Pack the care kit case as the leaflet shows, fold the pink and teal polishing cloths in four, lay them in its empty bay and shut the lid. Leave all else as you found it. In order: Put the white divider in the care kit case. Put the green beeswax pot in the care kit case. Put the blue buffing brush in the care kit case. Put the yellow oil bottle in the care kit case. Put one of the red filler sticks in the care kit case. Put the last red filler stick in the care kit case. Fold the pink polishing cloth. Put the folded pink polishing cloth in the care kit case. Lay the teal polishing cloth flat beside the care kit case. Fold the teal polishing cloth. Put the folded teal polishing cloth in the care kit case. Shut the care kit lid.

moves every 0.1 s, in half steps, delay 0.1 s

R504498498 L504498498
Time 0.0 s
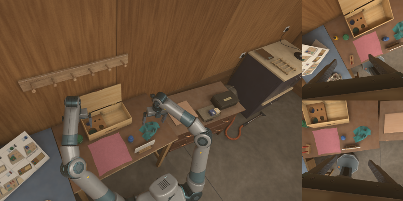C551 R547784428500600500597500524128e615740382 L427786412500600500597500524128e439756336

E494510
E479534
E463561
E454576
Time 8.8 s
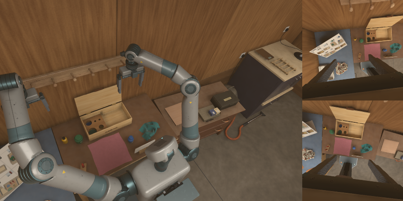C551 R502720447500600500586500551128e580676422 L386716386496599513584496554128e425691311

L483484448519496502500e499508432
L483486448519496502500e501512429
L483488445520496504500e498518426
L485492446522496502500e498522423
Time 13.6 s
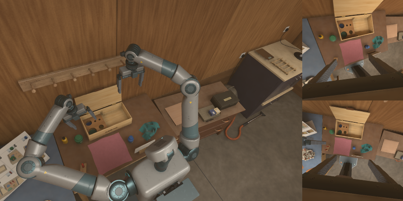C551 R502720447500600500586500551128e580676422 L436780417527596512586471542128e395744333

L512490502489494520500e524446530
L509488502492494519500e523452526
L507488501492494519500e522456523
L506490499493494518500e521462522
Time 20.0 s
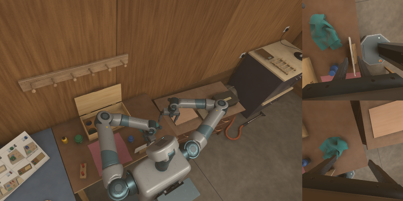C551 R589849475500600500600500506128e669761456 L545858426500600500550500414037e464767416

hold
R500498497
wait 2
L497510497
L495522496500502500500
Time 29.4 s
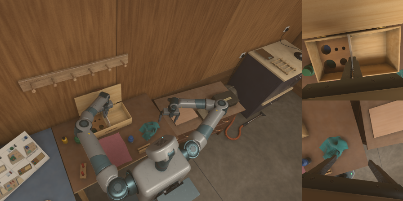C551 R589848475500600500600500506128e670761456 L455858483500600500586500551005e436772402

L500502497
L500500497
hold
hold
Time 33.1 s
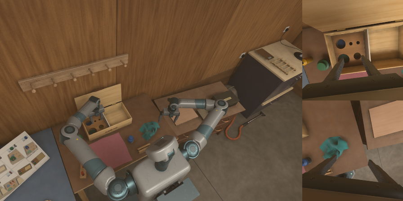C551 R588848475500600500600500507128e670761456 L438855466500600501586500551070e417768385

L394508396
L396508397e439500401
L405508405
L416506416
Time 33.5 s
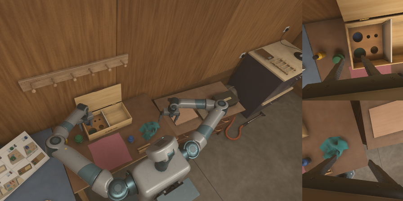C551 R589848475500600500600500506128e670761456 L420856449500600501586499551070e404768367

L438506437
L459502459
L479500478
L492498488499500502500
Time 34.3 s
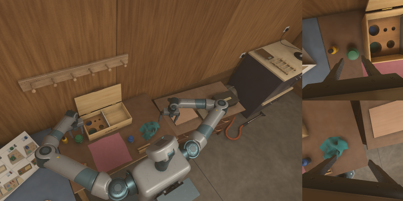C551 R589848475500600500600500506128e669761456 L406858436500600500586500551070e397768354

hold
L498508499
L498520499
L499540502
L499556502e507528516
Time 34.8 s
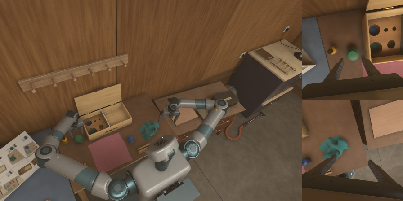C551 R589848475500600500600500506128e669761456 L406860437500600500586500551070e398769354

L499562502e509530520
L497558500
L498546499
L500534497
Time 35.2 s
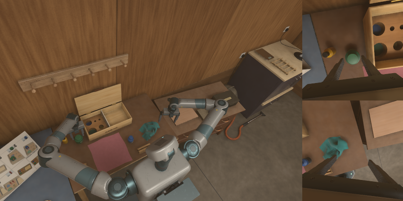C551 R589848475500600500600500506128e669760456 L406870437500600500586500551070e399774357

L501518498
L501506498
hold
hold
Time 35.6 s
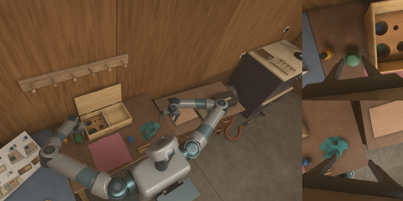C551 R589848475500600500600500506128e669760456 L406873437500600500586500551070e399776357

L500498497500500500470
hold
hold
hold
hold
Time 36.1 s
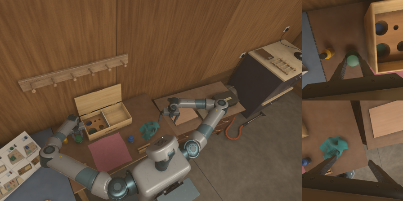C551 R589848475500600500600500506128e669760456 L406873437500600500586500551047e399776357

hold
L500486497500500500490
L500470497
L500442497
L501418498
L501392498
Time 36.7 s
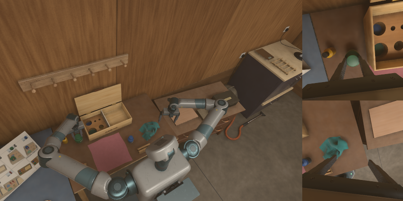C551 R588848475500600500600500506128e669760456 L406868437500600500586500551047e399774356

L504376501e498438493
L521376512e505436507
L543388530e518440532
L576426552
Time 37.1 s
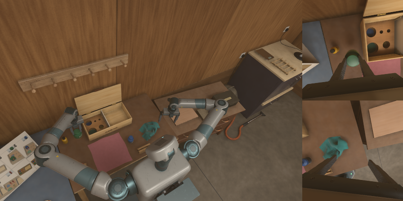C551 R588848475500600500600500506128e669760456 L408848438500600500586500551047e398765354

L597464571
L607498577
L601522572e552514589
L572546551e541524567
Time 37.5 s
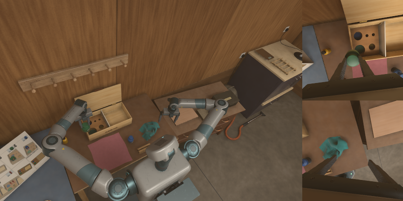C551 R589848475500600500600500506128e669760456 L424842450500600499586501551046e404760366

L543566527
L516580508
L504580501
L501566498
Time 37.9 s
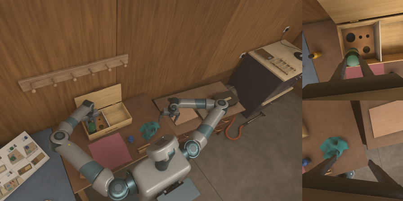C551 R589848475500600500600500506128e669760456 L431854456500600499586501551046e409765375

L498548499
L500526497
hold
hold
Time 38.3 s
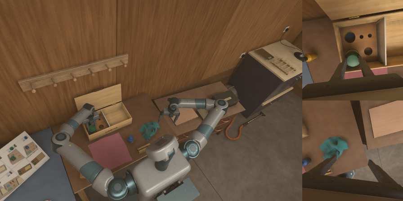C551 R589848475500600500600500506128e669760456 L431862456500600500586500551046e410771376

L500498497
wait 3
L500498497
L500502497
L500506497
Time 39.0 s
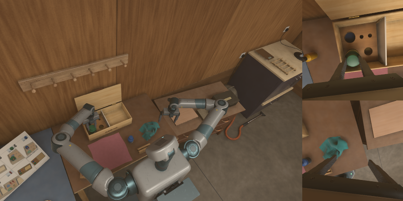C551 R589848475500600500600500506128e669760456 L431862456500600500586500551046e410772376

L500510497
L500510497
L500510497
L500510497
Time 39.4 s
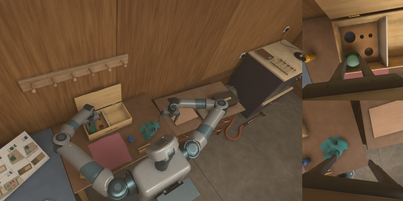C551 R589848475500600500600500506128e669760456 L431864456500600500586500551046e410773376

L500510497
L500512497
L500512497e505504504
L500512497
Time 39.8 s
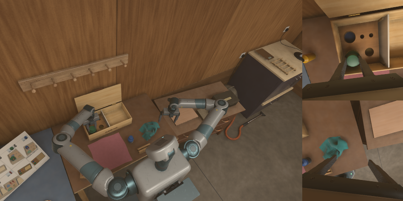C551 R589848475500600500600500506128e669760456 L431866456500600500586500551046e410774377

L500510497
L500512497
L500510497
L498510499
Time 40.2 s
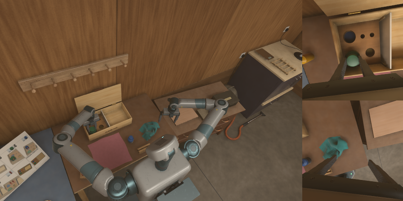C551 R589848475500600500600500506128e669760456 L431869456500600500586500551046e411775377

L500510497
L500510497
L500508497
hold
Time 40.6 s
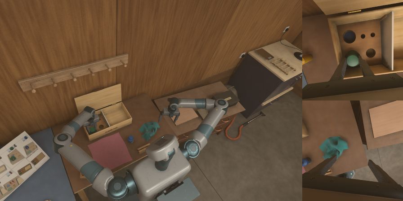C551 R589848475500600500600500506128e669760456 L431871456500600500586500551046e411776377

hold
hold
L500500497501500498510
hold
hold
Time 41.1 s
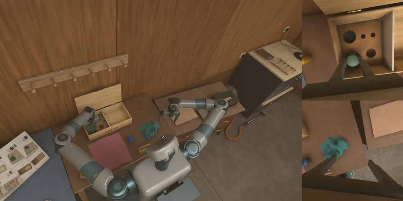C551 R589848475500600500600500506128e669760456 L431872456500600500586500551056e411777377

hold
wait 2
L500486497
L500470497
L500444497
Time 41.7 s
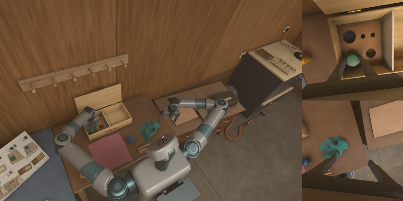C551 R589848475500600500600500506128e669760456 L431871456500600500586500551057e411777377

L505424497
L525414495e497450500
L554418487e503450505
L592446482e513464519
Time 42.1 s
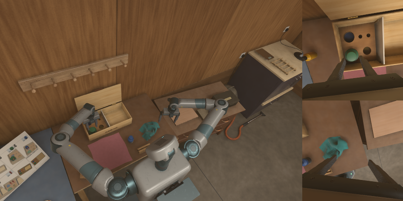C551 R589848475500600500600500506128e669760456 L433859456500600501586499551057e410771376

L621476478e521482528
L641498476e533492542
L647506475
L646508472
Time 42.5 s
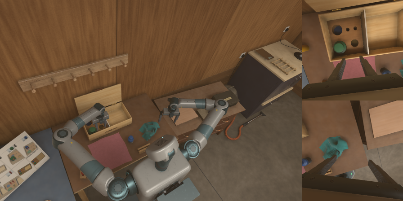C551 R589848475500600500600500506128e669760456 L454854453500600501586500551057e412765379

L648508471
L648506471
L646506472e563506565
Re495496503 L646506472e571502568
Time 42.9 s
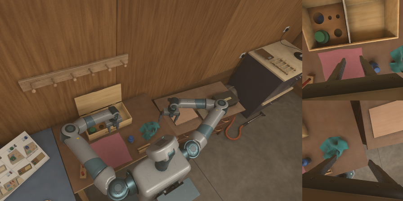C551 R589848475500600500600500506128e669761456 L479856448500600500586500551057e420766388

L645506474500500500500
L634508475
L619504478
L588502484
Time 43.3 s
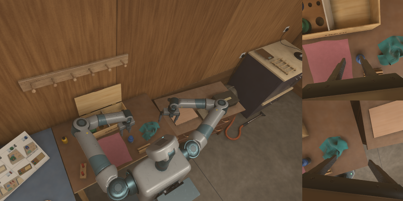C551 R589848475500600500600500506128e669760456 L503857444499600500586500551057e433766399

L560502487
L530500491
hold
hold
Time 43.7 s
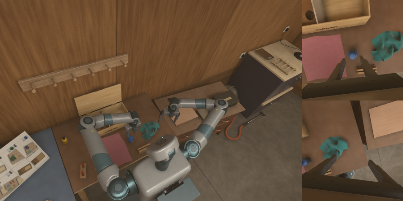C551 R589848475500600500600500506128e669760456 L513858443499600500586500551057e441767405

hold
L498508499
L498520499
L498540499
L498552499
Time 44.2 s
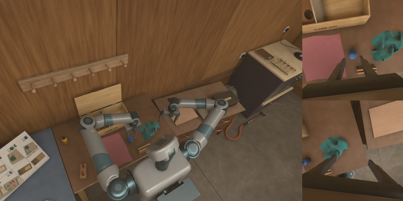C551 R589848475500600500600500506128e669760456 L513859443500600500586500551057e441769405

L498558499
L498554499
L500542497e504526501
L500534497e506518502
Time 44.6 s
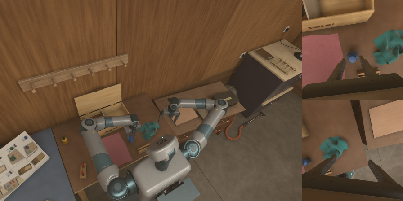C551 R589848475500600500600500506128e669760456 L513869443500600500586500551057e442775405

L500520497
hold
hold
hold
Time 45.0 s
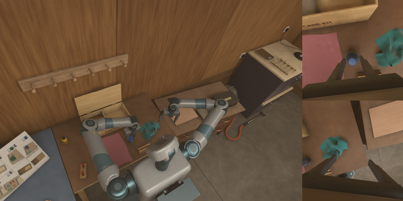C551 R589848475500600500600500506128e669760456 L513873443500600500586500551057e442777406

L500498497500500500469
hold
hold
hold
hold
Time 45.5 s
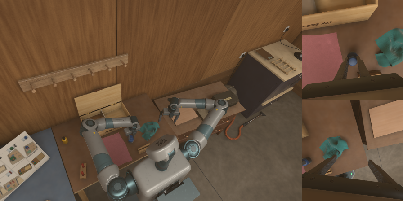C551 R589848475500600500600500506128e669760456 L513873443500600500586500551032e443777406

hold
L498484499500500500490
L498468499
L498438499
L500412497
L500386497
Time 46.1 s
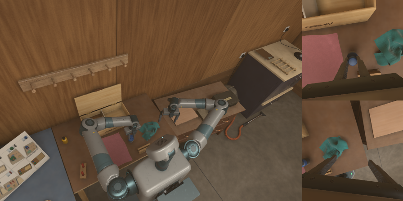C551 R589848475500600500600500506128e669760456 L513869443500600500586500551032e442775406

L494374498e491418492
L468378508
L436394518
L401430530
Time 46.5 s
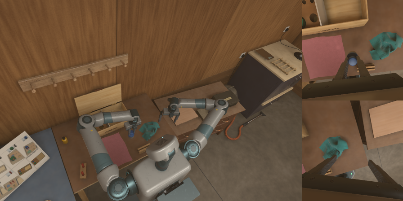C551 R589848475500600500600500506128e669760456 L512849444500600500586500551032e440762404

L376466538
L361490544
L357500546
L358500547e453508459
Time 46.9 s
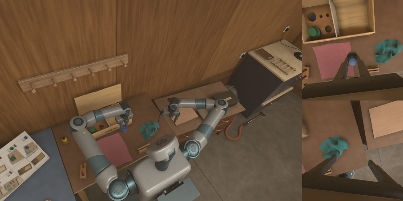C551 R588848475500600500600500506128e669760456 L493841450500600500586500551032e429758396

L358500547e462508467
L357500546e467506468
L357500546
L357502546
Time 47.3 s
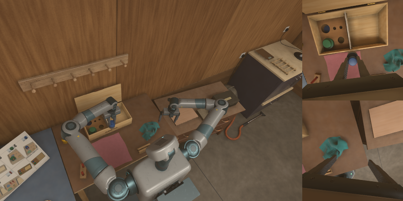C551 R589848475500600500600500506128e669760456 L469841459500600499586500551032e421759389

L357500546
L357500546
L357502546
L361506544502500501500e516522518
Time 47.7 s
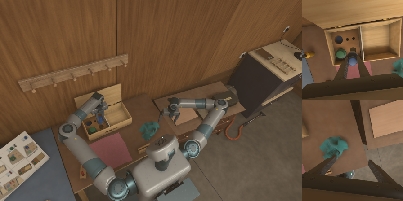C551 R589848475500600500600500506128e669760456 L445842467501600499586500551032e418762386

L372518540e526528529
L405540531e528534528
L442564520
L475580508
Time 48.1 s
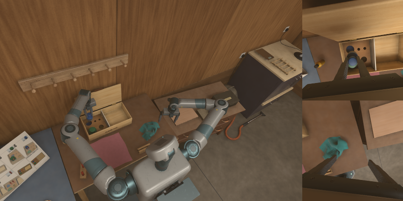C551 R589848475500600500600500506128e669760456 L422844474501600499586499551032e421767389

L493584502
L498570499
L500552497
L500528497
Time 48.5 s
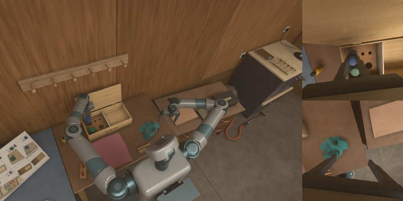C551 R589848475500600500600500506128e669760456 L419858476500600499586500551032e423775392

L503512497
hold
hold
hold
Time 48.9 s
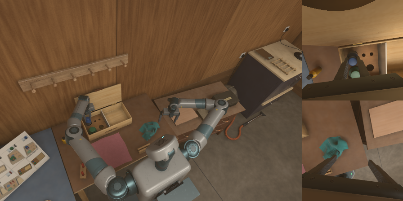C551 R589848475500600500600500506128e669760456 L419862476500600500586500551032e424777392

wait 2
L501500496
L501502496
L501506496
L498510496
L500510497
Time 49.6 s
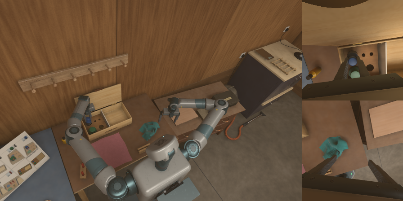C551 R589848475500600500600500506128e669760456 L419863476500600500586500551032e424778392

L500510497
L500510497
L501512496
L501512496
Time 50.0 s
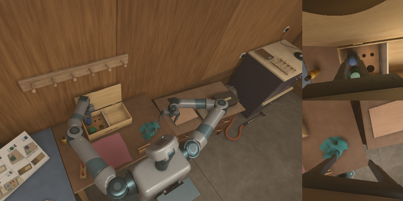C551 R589848475500600500600500506128e669760456 L419865476500600500586500551032e424779392

L501512496
L500510497
L500510497
L500510497
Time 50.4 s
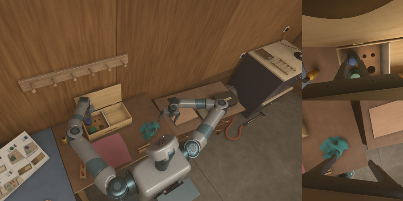C551 R589848475500600500600500506128e669760456 L419867476500600500586500551032e425781392

L500510497
L500510497
L500510497
L499512494e509506508
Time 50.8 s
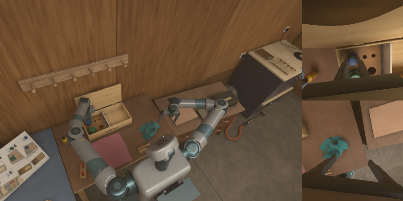C551 R589848475500600500600500506128e669760456 L419870476500600500586500551032e425782393

L499510494
hold
hold
hold
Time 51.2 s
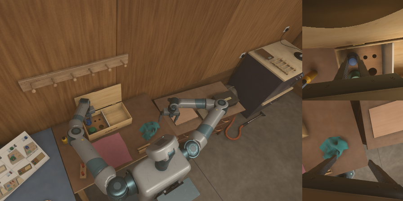C551 R589848475500600500600500506128e669760456 L419871476500600500586500551032e426782393

L500500497500500500512
hold
hold
hold
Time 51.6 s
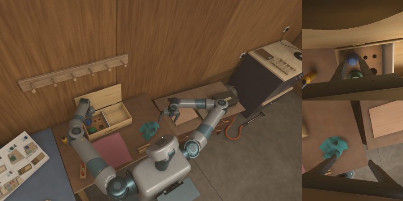C551 R589848475500600500600500506128e669760456 L419872476500600500586500551044e426783393

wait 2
L500484497
L500470497
L500442497
L496424492
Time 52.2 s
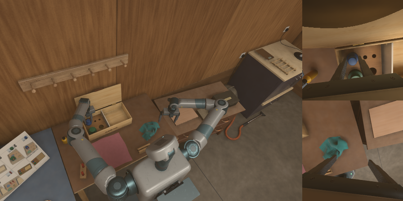C551 R589848475500600500600500506128e669760456 L419870476500600500586500551044e425782393

L482414475
L461422453e454452458
L434450423e435466431
L415480402e427478415
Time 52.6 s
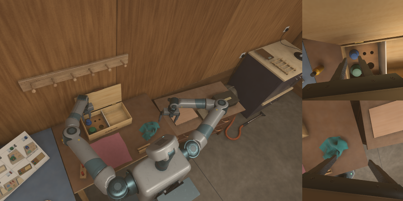C551 R589848475500600500600500506128e669760456 L417857473500600500586500551044e420774388

L403502388
L400508385
L401512384
L402512386e447502403
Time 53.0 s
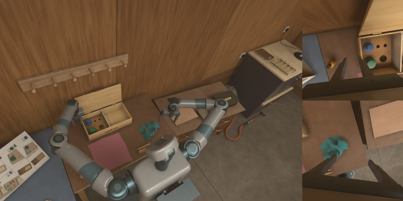C551 R588848475500600500600500506128e669760456 L404855458500600500586500551044e407771371

L408510394
L418506407
L440506431
L459502452
